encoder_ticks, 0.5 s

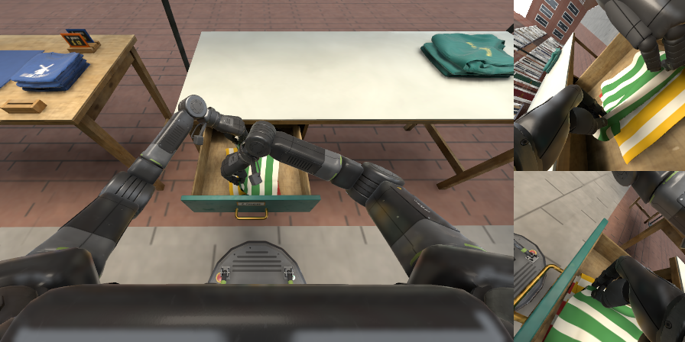R joints 58 15 -69 98 63 -75 -19, 388 66 747, 0 -14 -99, -1 99 -14, 0, tips 15 36 125, 22 51 126, 4 51 127, -12 47 121, -28 49 109. L joints 52 20 -38 70 77 -73 -70, 567 73 746, 15 -13 -98, 1 99 -13, 0, tips 16 -38 125, 22 -52 126, 3 -51 126, -12 -47 122, -27 -49 109. Torso joints 223. Base. Head 0 54. Camera 118 1 1293, 50 0 -87, 0 -100 0
2704,2217,1259,3163,2765,1199,1836,0,15,36,125,22,51,126,4,51,127,-12,47,121,-28,49,109,2639,2274,1611,2845,2925,1218,1256,0,16,-38,125,22,-52,126,3,-51,126,-12,-47,122,-27,-49,109,223,0,0,2048,2049,2662

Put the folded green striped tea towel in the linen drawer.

2694,2157,1224,3088,2721,1214,1839,0,19,71,109,19,30,116,5,41,121,-12,47,121,-28,49,109,2607,2287,1642,2792,2973,1228,1153,0,19,-74,108,19,-31,117,5,-42,120,-12,-47,122,-27,-49,109,223,0,0,2048,2047,2662
